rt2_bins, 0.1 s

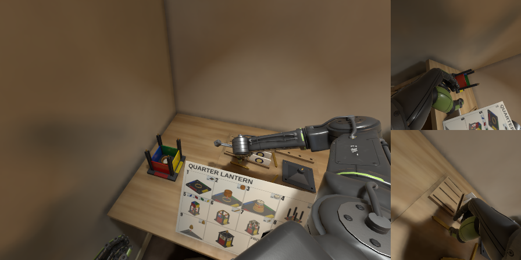R 402 -455 71, -13 -11 -99, 63 -78 0, 8, tips 15 30 124, 16 63 125, 7 44 75, -10 41 66, -21 39 60. L 272 99 152, 42 -90 8, -88 -39 26, 26, tips 15 -27 124, 21 -67 125, 4 -67 126, -12 -68 122, -27 -70 109. Base. Camera 95 -40 680, 67 -34 -66, -45 -89 0

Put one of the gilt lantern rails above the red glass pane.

0 128 128 121 128 128 128 233 128 128 128 128 128 128 128 128 128 128 128 128 128 128 128 128 128 128 128 128 128 187 128 128 128 128 128 128 128 128 128 128 128 128 128 128 128 128 128 128
